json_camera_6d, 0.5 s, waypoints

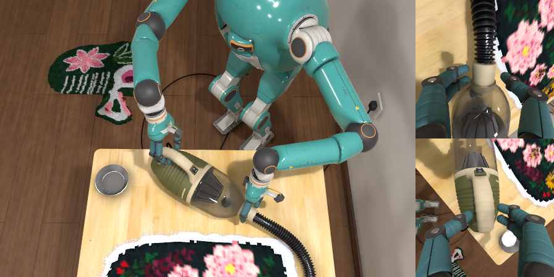R -111 42 1266, 20 69 70, -56 66 -49, 42, tips 0 -30 145, 12 30 146, -12 30 146. L 128 222 1301, -13 69 71, -50 57 -65, 55, tips 0 37 146, 12 -35 147, -12 -35 147. Camera 1354, 0 -43 -90
{"right": {"position": [-0.111, 0.042, 1.266], "rotation": [0.801, 0.296, -0.520, -0.565, 0.662, -0.493], "gripper": 0.042, "thumb": [0.000, -0.030, 0.145], "index": [0.012, 0.030, 0.146], "middle": [-0.012, 0.030, 0.146]}, "left": {"position": [0.128, 0.222, 1.301], "rotation": [0.857, 0.437, -0.272, -0.499, 0.572, -0.651], "gripper": 0.055, "thumb": [0.000, 0.037, 0.146], "index": [0.012, -0.035, 0.147], "middle": [-0.012, -0.035, 0.147]}}

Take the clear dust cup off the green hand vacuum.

{"right": {"position": [-0.109, 0.051, 1.274], "rotation": [0.801, 0.296, -0.520, -0.565, 0.661, -0.494], "gripper": 0.041, "thumb": [0.000, -0.028, 0.145], "index": [0.012, 0.028, 0.147], "middle": [-0.012, 0.028, 0.147]}, "left": {"position": [0.126, 0.231, 1.310], "rotation": [0.857, 0.437, -0.272, -0.498, 0.572, -0.651], "gripper": 0.049, "thumb": [0.000, 0.033, 0.146], "index": [0.012, -0.031, 0.147], "middle": [-0.012, -0.031, 0.147]}}
